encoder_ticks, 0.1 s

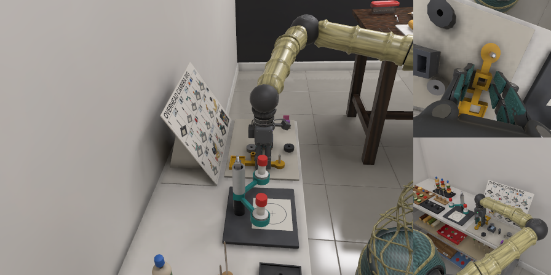R joints 99 26 79 103 97 81 -103, 704 34 814, 0 0 -100, 3 100 0, 45. Torso joints 494. Camera 706 971 1529, 16 -82 -55, -99 -14 -8
3177,2344,2948,3216,3147,2975,875,45,494

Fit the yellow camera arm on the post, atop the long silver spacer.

3172,2344,2950,3216,3143,2975,876,45,493
